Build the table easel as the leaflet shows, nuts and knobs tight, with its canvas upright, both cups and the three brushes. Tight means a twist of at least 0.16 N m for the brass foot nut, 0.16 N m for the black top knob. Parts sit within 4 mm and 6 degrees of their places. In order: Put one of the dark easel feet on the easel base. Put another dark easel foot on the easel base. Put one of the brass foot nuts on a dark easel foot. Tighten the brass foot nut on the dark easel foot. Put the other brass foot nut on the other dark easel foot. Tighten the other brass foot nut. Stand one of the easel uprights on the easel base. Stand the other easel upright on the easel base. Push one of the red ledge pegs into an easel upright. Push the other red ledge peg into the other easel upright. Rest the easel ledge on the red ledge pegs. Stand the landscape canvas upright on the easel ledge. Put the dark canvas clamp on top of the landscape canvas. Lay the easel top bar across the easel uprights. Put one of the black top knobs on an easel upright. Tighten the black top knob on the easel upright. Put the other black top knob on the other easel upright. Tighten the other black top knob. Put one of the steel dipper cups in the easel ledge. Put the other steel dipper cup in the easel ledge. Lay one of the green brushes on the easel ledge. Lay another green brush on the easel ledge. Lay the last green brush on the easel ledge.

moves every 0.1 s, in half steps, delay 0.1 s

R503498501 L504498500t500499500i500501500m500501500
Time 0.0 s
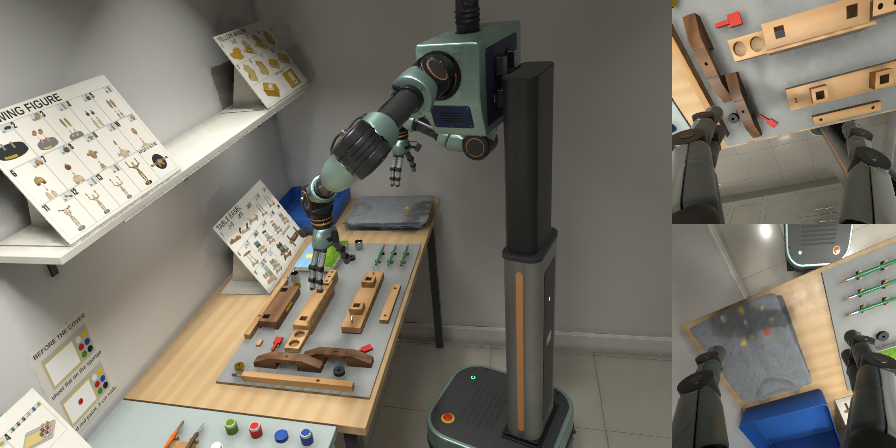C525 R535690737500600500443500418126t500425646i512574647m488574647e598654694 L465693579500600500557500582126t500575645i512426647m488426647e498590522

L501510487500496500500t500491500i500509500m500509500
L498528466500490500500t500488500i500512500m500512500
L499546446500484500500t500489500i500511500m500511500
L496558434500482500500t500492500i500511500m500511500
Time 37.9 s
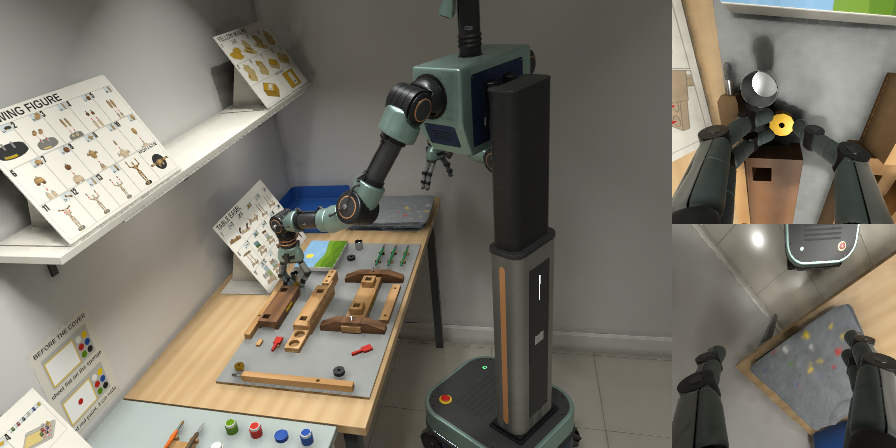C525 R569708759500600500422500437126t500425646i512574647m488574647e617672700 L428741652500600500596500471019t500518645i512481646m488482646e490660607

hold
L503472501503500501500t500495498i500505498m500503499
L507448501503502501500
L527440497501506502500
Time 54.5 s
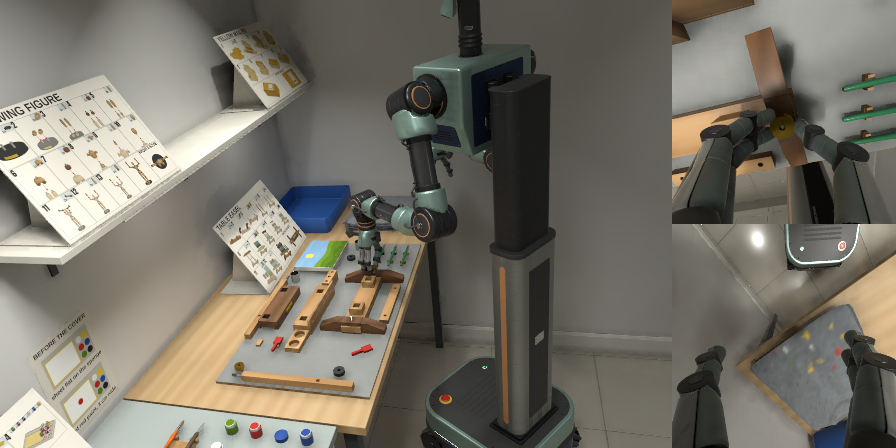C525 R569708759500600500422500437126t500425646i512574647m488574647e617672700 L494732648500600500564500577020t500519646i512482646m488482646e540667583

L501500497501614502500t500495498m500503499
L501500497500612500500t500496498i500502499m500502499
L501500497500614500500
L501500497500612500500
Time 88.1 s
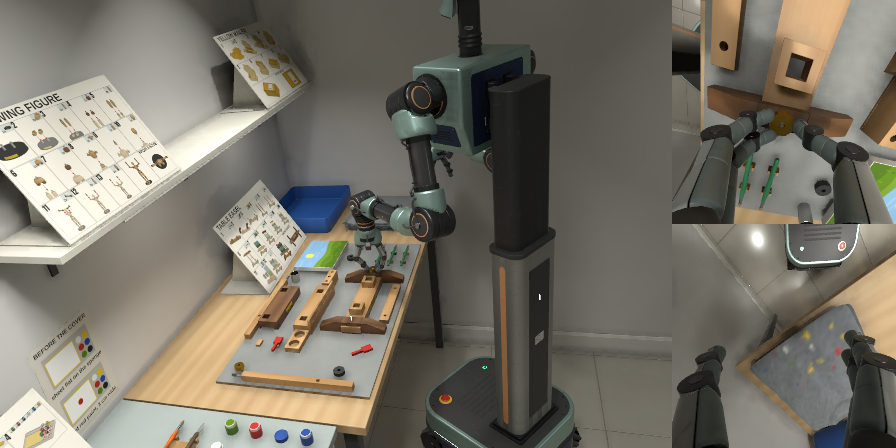C525 R569708759500600500422500437126t500425646i512574647m488574647e617672700 L493733648500600500400500508017t500518645i512482647m488485646e539667583

hold
hold
hold
L501498497501506502500t500483492i500517493m500509496
L502498495501510502500t500480491i500519492m500512495
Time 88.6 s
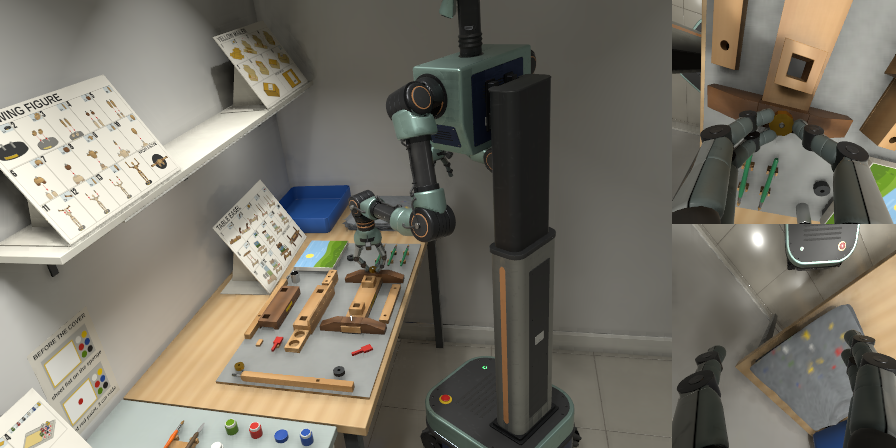C525 R569708759500600500422500437126t500425646i512574647m488574647e617672700 L493733648500600500400500506017t500517645i512482647m488485646e538667583

L502498495500512500500i500520491
L502498495498512501500t500478490i500521491m500513495
L502498495498510501500
L502498495500508500500
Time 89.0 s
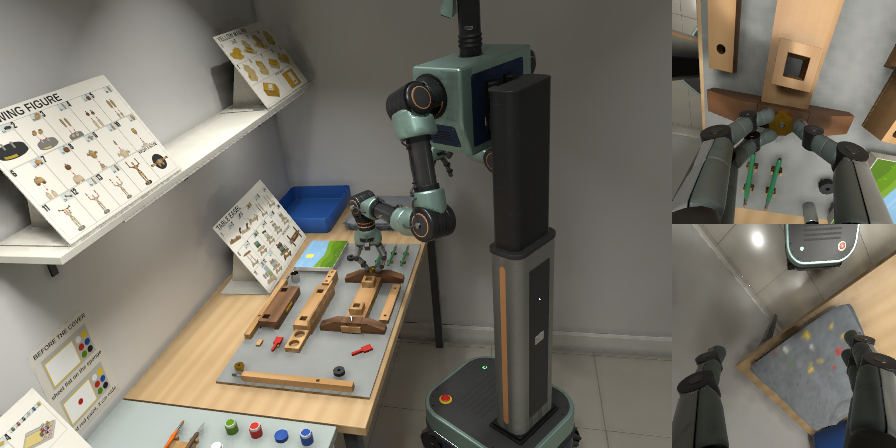C525 R569708759500600500422500437126t500425646i512574647m488574647e617672700 L493733648500600500401500513017t500517645i512482647m488485645e539667583

L502498495500506500500
L502498495500506500500
L502498495500506500500
L499498494500506500500m500511496
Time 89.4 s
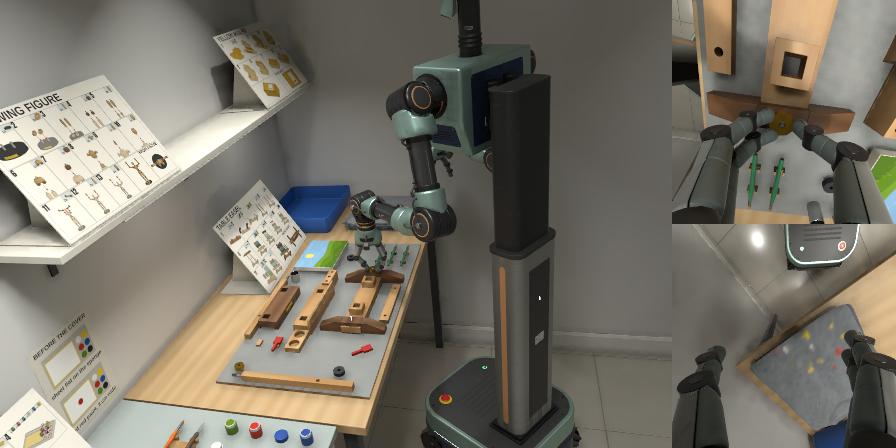C525 R569708759500600500422500437126t500425646i512574647m488574647e617672700 L493733648500600500402500518016t500517645i512482647m488486645e539667583

L499498494500508500500
L499498494498512501500
L501498493498514501500
L499498494500512500500
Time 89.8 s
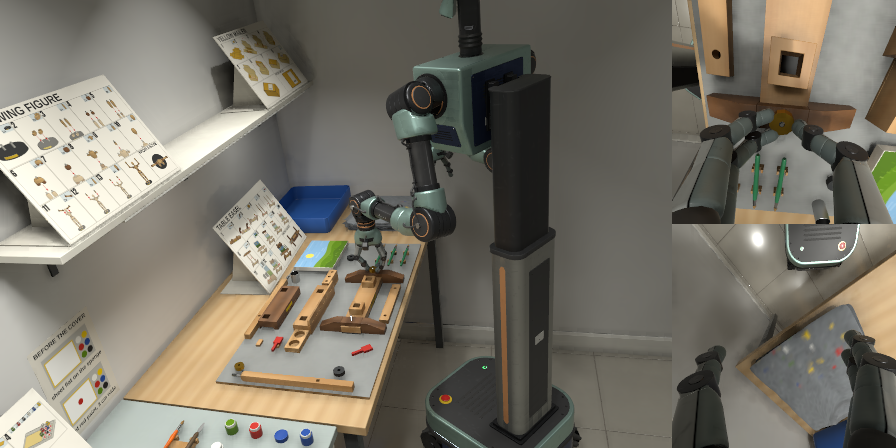C525 R569708759500600500422500437126t500425646i512574647m488574647e617672700 L493733648500600500403500522015t500517645i512481647m488487645e539667583

L499498494500512500500t500480491m500508497
L499498494500512500500
L499498494501514502500
L499498494499514503500
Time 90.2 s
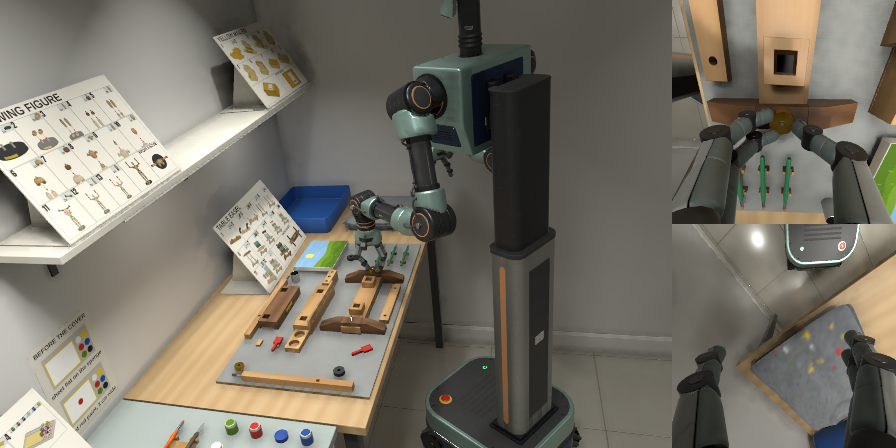C525 R569708759500600500422500437126t500425646i512574647m488574647e617672700 L494733649500600500405500530015t500516645i512481647m488488645e539667583

L499498494498512501500t500482491m500506497
L499498494500512500500t500482492m500506498
L499498494500514500500m500505498
L499498494500514500500
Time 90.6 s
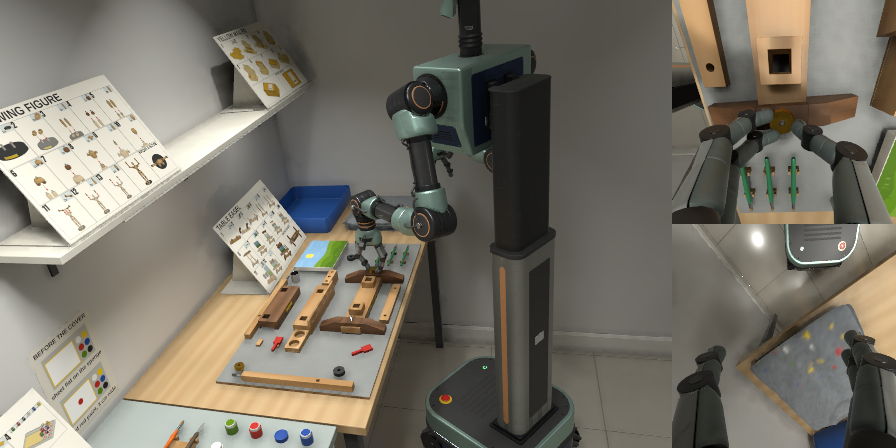C525 R569708759500600500422500437126t500425646i512574647m488574647e617672700 L494733648500600500408500538014t500516645i512481647m488488645e539667583

L499498494500514500500
L497498493498512501500
L501498497500500500500
hold
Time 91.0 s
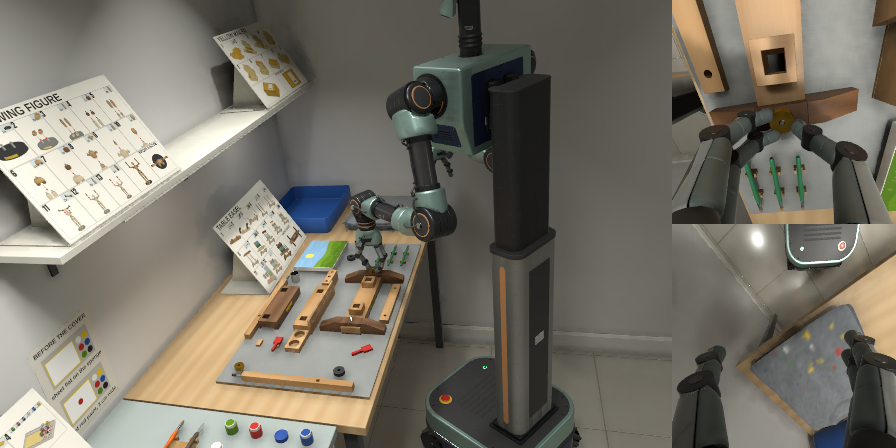C525 R569708759500600500422500437126t500425646i512574647m488574647e617672700 L494733648500600500411500546014t500516645i512480647m488489645e539667583

hold
Lt500483492m500503499
hold
Lt500485494i500519493m500502499
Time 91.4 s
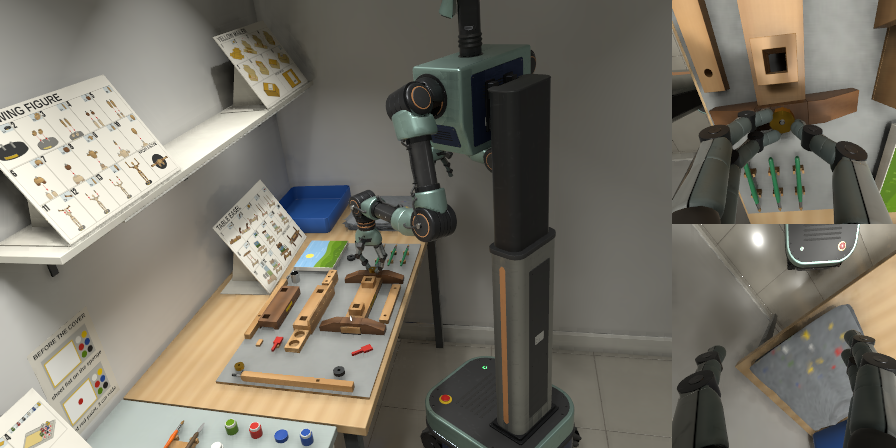C525 R569708759500600500422500437126t500425646i512574647m488574647e617672700 L494733648500600501410500544014t500516645i512481647m488489645e539667583

Lt500494498i500508498m500501500
Lt500501500i500499500m500499500
Lt500502500i500498500m500498500
Lt500503500i500497500m500497500
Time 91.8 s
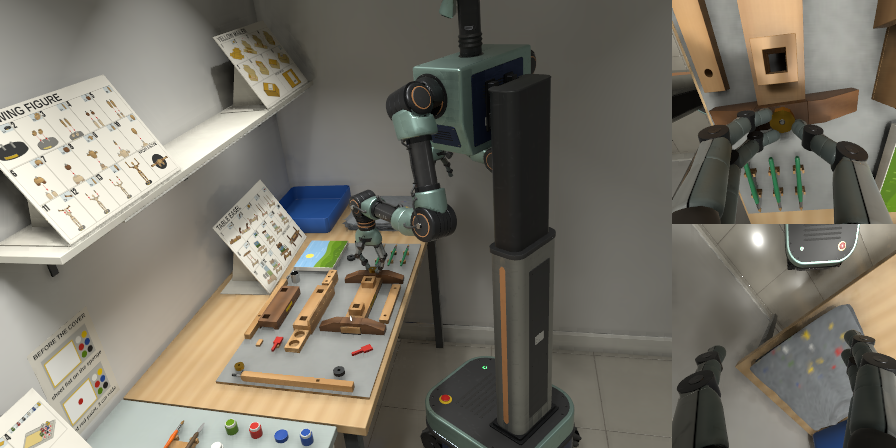C525 R569708759500600500422500437126t500425646i512574647m488574647e617672700 L494732648500600501410500544017t500518645i512479647m488489645e539667583

Lt500503500i500497500m500495500
Lt500505500i500496500m500490501
Li500499499m500489501
Lm500493501
